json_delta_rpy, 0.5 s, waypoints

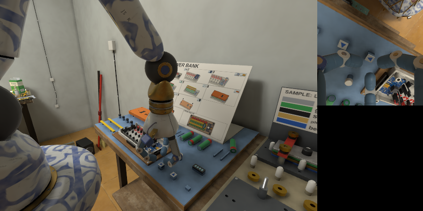R 384 -47 897, 0 0 -100, -17 99 0, 25, tips 0 -21 132, 17 10 132, -18 10 132. Base. Camera 197 -349 1184, 48 81 -33, 86 -51 -1

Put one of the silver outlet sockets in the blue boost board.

{"arm": {"position": {"x": 0.0, "y": 0.1, "z": -17.8}, "rotation": {"roll": -0.6, "pitch": -0.4, "yaw": 0.5}, "grip": 0.18, "thumb": {"thumb_x": 0.0, "thumb_y": 0.2, "thumb_z": -0.1}, "index": {"index_x": 0.2, "index_y": 0.3, "index_z": 0.2}, "middle": {"middle_x": -0.3, "middle_y": 0.1, "middle_z": 0.2}}, "base": {"forward": 0.0, "left": 0.1, "turn_left": 0.0}}
